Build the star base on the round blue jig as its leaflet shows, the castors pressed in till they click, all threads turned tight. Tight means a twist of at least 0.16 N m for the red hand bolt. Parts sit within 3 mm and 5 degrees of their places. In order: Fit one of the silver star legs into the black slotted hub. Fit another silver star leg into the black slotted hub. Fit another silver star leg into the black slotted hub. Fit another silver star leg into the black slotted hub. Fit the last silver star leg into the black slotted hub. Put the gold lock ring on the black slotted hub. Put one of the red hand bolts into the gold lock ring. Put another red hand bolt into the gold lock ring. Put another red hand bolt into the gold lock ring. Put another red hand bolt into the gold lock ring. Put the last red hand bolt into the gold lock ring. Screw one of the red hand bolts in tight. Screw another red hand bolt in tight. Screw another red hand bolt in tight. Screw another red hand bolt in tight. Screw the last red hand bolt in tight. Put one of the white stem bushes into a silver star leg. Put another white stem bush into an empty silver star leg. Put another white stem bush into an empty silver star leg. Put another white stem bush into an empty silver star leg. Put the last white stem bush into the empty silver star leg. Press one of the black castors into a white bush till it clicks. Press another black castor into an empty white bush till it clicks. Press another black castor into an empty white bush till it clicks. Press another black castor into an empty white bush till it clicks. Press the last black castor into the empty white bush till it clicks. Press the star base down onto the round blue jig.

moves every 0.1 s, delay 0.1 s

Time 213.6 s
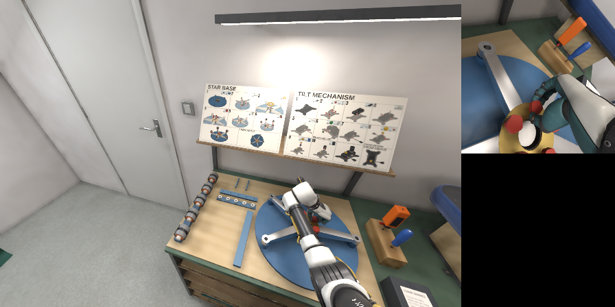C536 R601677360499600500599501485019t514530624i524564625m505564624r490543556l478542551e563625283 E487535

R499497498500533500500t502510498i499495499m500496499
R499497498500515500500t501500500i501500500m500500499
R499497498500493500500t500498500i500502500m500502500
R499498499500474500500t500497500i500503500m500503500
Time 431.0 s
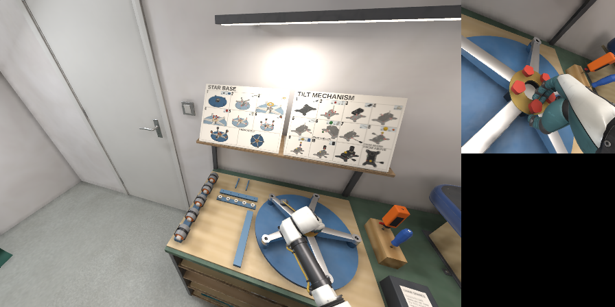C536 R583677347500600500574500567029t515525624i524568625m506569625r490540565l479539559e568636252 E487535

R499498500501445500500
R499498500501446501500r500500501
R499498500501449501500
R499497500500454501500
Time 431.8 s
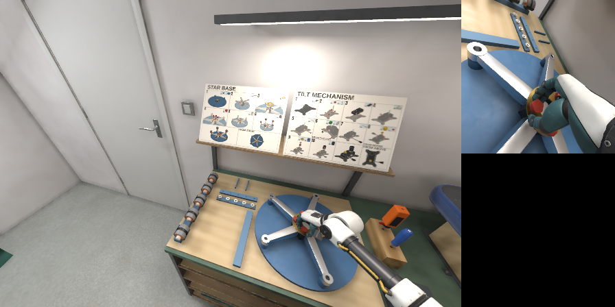C536 R583677346500600500451500587029t515525624i524569625m506568625r490540566l479539559e603612247 E487535

R499498501500461500500
R499498501500459500500
R499498501500456501500t500505500i500496500m500496500
R498498500500451501500
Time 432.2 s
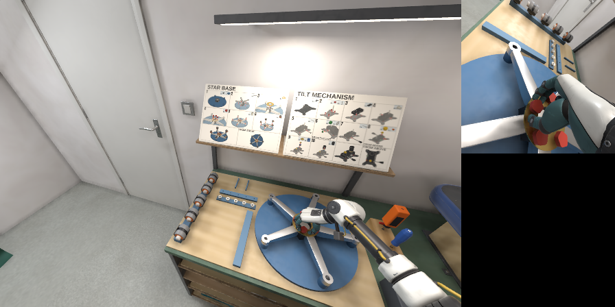C536 R583677347501600500412500548029t515525624i524568625m506569625r490540566l479539559e603611258 E487535

R498498500500449500500t500501500i499500500m500501500
R498498499500465500500t500508498i499497499m500497499r500500499
R498498499500488500500t501519493i499491497m500492496r500500497l501501498
R499498498500517499500t503532487i498485495m500486494l501500497
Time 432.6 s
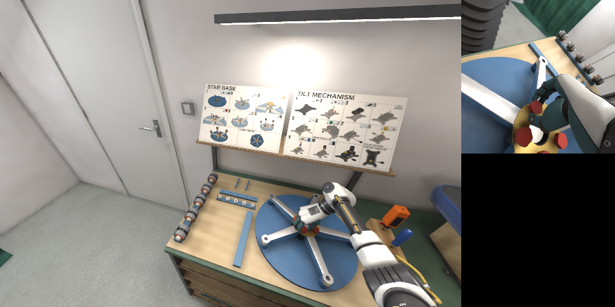C536 R583677346499600500400499493023t515528624i523566625m506566625r490540566l479539559e591614275 E487535

R499498498500540499500t504534485i498484494m500487494r500500497l501500497
R499498498500549500500t504535485i498482494m499486495r500500497l501500498
R499498498500548500500t505533485r500500497l500500498
R498498499500545500500t505530488i497484495m499487495r500500497l500500498
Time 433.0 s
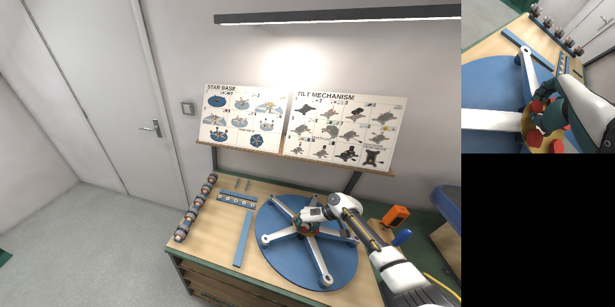C536 R583677347500600500409500542019t514531624i524564625m506564624r490540562l479539556e599612264 E487535

R498498499500542500500t505525491i497487496m500489496l500500498
R498498499500540500500t504520493i498490497m500492497r500501497l500501498
R498498500501539500500t503515496i499492498m500494499l500501498
R498498499501539500500t503511497i499494498m500496499r500501498
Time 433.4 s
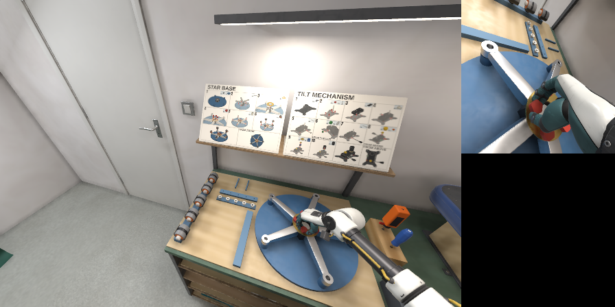C536 R583677347500600499447501585020t515530624i524565625m506564624r490541558l478540553e604611251 E487535

R498498499501539500500t502510497m500497499r500501498l500501499
R498499500500543500500t502509498i499495499m500498499l500501499
R498499500500548500500t502511497i499493498m500496498r500501499l500501499
R498498500500552499500t503517494i498490497m500493497r500501499
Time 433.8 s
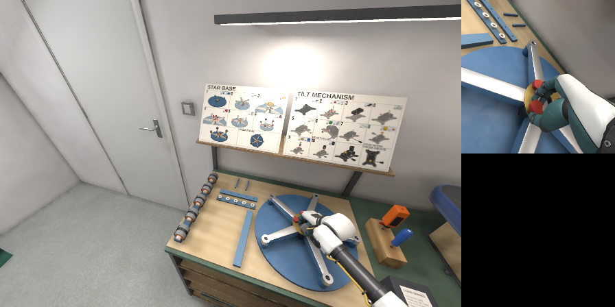C536 R583677347499600499502501600021t515529624i524565625m506565624r490542556l478541551e597620244 E487535

R498498500501555499500t503519494i498489497
R499498500501556499500t503521493i498488496m500491497
R499498500500556499500t503523492i498486496m500490497
R499498500500556500500m500491497
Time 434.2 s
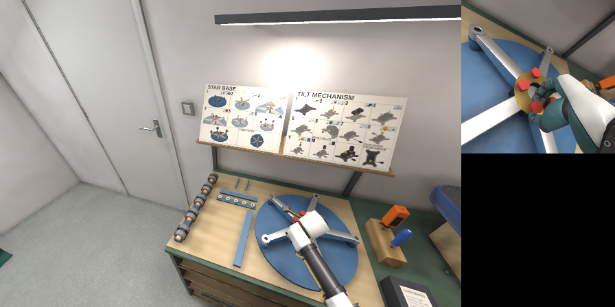C536 R583677347499600500570500571020t516530624i524565625m506564624r490542556l478541551e576633247 E487535

R499498500500556500500t503522492i498487496
R499499500500556499500t503520493i498489496m500493497
R499499500499555499500t502518494i498490497m500494498r499501500
R499498500499543500500t501509498i499495499m500497499
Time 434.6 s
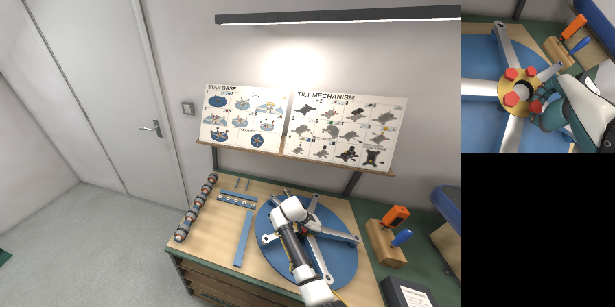C536 R583677347500600501600500501020t516529624i524565625m506563624r490542556l478541551e558636263 E487535

R500498500499523500500t500500501i501500500m500499500r500499500
R500498499500494500500t500498500i500502500m500502500r501499500
R499499499501468500500t501497500i500503500m500503500
R499499498501451500500
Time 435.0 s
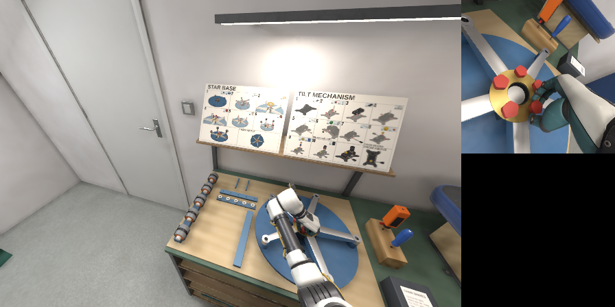C536 R583677346499600500598501482024t515527624i524567625m506566625r490542556l478541551e555633272 E487535

R500498498501445499500
R500498499501444499500
R500498500500444500500
R500498500500445500500
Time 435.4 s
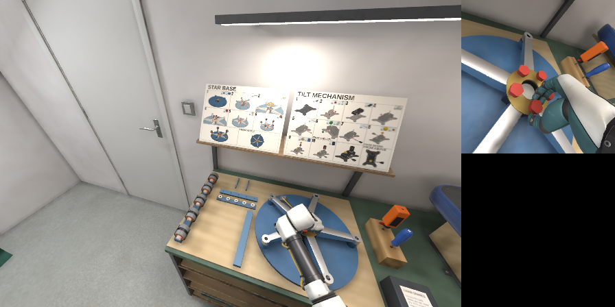C536 R583677347500600500584500555027t516525624i524568625m506567624r491542556l478542551e565636255 E487535

R500498500501445500500m500501500r500498502l500499501
R499499500501445501500t499499500r500499506l501498505
R499498500500446501500m500501501r499499506l500499504
R499498500500450501500l500499503
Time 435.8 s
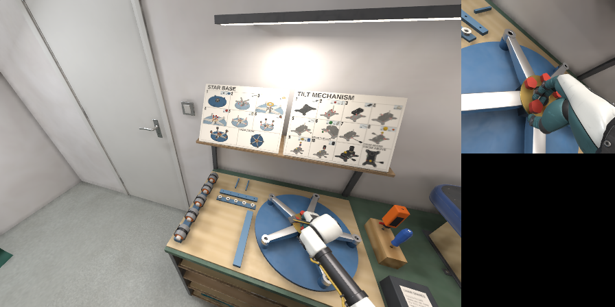C536 R583677347500600500521500598028t515525624i524568625m506568625r491541560l478540554e586628243 E487535

R499498500501456501500r500500502l500500502
R500498500501460501500r500500502
R500498500500462501500r500500502l501500502
R500498501500462500500r500500502
